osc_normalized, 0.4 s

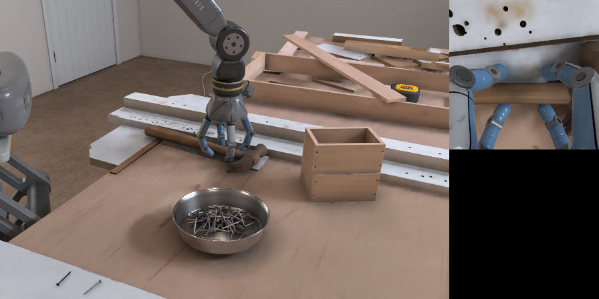R 492 -43 20, -1 1 -100, -13 -99 -1, 50, tips 0 -32 123, 32 0 123, 0 31 123, -31 0 123. Camera 175 -863 442, 32 84 -43, 94 -35 2

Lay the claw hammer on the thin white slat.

[-0.002, 0.002, 0.058, 0.000, 0.000, 0.000, 0.07, 0.000, -0.008, 0.000, 0.020, 0.000, 0.000, 0.000, 0.005, 0.000, -0.013, 0.000, 0.000]
